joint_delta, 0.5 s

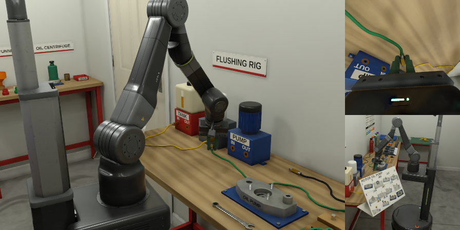R joints -22 38 101 29 30 -61, 484 170 91, 13 32 -94, -86 50 5, 15. Torso joints 514. Base. Camera -200 -978 651, 39 87 -30, 91 -42 -3

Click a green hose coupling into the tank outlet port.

R297501529352392974485
